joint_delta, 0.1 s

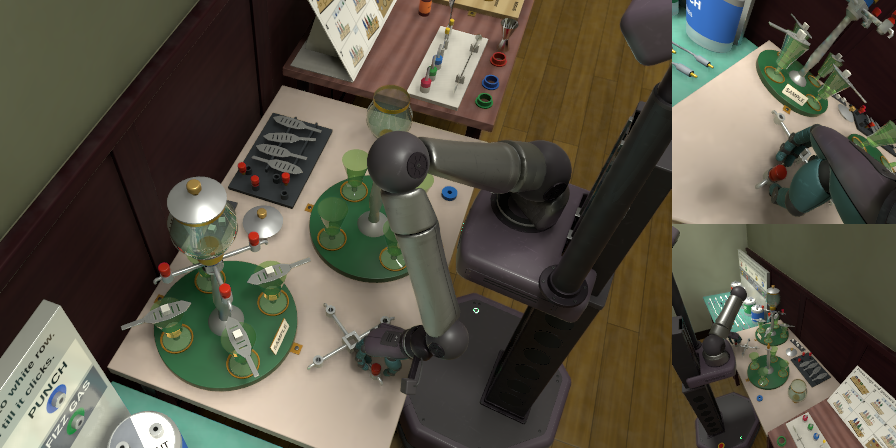R joints -49 64 39 117 77 -68 -16, 210 358 47, 1 2 -100, 100 0 1, 30, tips 15 24 124, 24 69 125, 7 70 125, -10 41 64, -21 39 57. Torso joints 712. Base. Camera 53 916 1335, 25 -53 -81, -89 -45 2

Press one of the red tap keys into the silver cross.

R517470512511517505477501t500499500i500500500m500501500r500500501l500500502
